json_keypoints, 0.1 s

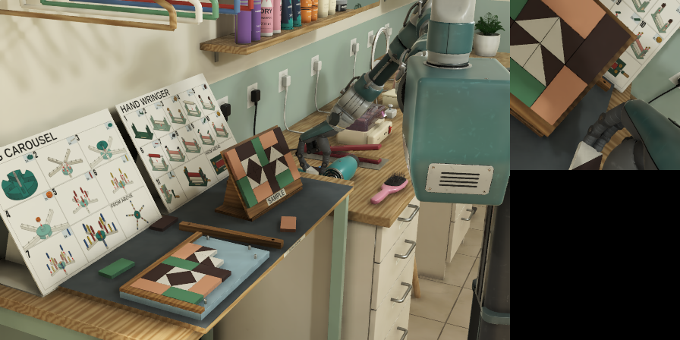R 289 -639 937, 2 0 -100, 94 -35 2, 31, tips 15 15 124, 25 61 126, 7 62 125, -10 41 58, -21 40 53. Base. Camera 245 1249 1609, 10 -93 -34, -99 -11 1
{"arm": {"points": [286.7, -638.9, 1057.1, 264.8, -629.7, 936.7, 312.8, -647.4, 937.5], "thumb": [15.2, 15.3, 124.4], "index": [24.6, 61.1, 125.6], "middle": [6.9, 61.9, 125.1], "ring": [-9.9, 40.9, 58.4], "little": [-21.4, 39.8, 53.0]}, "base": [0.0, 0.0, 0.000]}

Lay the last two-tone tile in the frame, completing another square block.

{"arm": {"points": [262.8, -625.1, 1071.6, 248.1, -618.4, 951.4, 282.0, -630.8, 951.9], "thumb": [16.2, 31.7, 122.3], "index": [23.0, 52.9, 123.0], "middle": [6.2, 55.4, 122.3], "ring": [-9.9, 41.7, 56.9], "little": [-21.3, 40.8, 51.3]}}
